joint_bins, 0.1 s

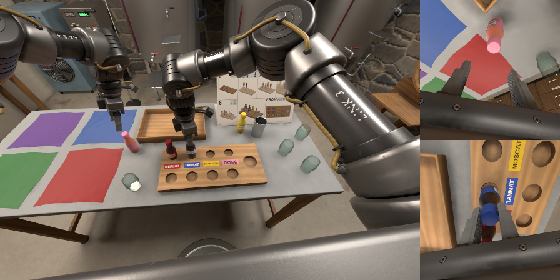R joints 107 -8 -118 80 -62 22 75, 527 28 139, 0 0 -100, -97 -26 0, 26. L joints 114 10 -143 69 -72 36 -102, 606 308 188, -15 25 -96, -86 -50 0, 60. Torso joints 776. Base. Camera 127 -9 617, 63 -7 -77, -12 -99 0

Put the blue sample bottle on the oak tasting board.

127 128 128 128 128 127 128 42 128 128 128 128 128 128 128 140 128 128 128 128
